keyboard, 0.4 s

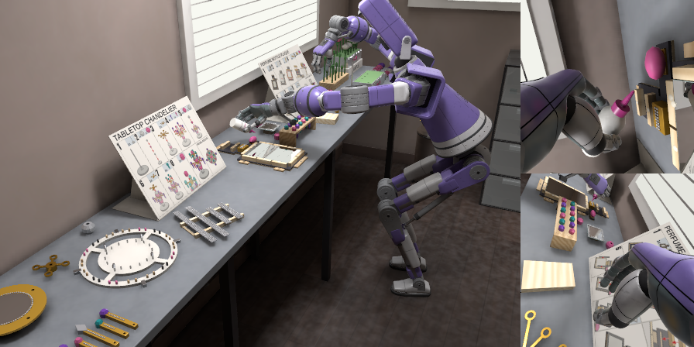R 274 623 2321, 0 100 0, -83 0 -56, 35, tips 15 22 125, 23 71 125, 6 72 126, -10 40 66. L -90 724 1866, -77 49 -42, 50 4 -87, 30, tips 15 -22 124, 20 -66 125, 4 -68 125, -12 -67 121. Base. Camera 827, -1 45 89, 100 3 0

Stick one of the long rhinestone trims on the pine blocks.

L> r11 w25 i16 q9 l18 x15
